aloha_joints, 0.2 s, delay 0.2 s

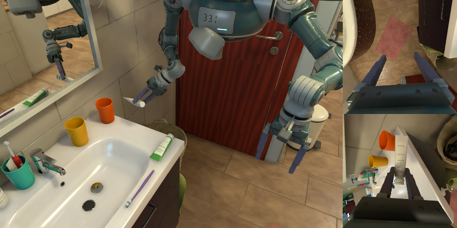R joints -22 21 -31 118 -40 -91 -7, 222 -283 134, 39 -61 -69, -54 46 -70, 28. L joints 49 49 -44 83 -117 94 18, 389 300 239, 6 -4 -100, -6 -100 3, 80. Torso joints 767. Camera 922 266 778, -68 -37 -63, -48 88 -1
[0.848, 0.849, -0.762, 1.445, -2.040, 1.642, 0.313, 1.00, -0.383, 0.371, -0.543, 2.052, -0.706, -1.597, -0.130, 0.35, 0.767]

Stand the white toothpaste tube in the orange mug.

[0.847, 0.849, -0.762, 1.446, -2.041, 1.641, 0.314, 1.00, -0.543, 0.357, -0.503, 2.172, -0.990, -1.544, 0.298, 0.28, 0.767]
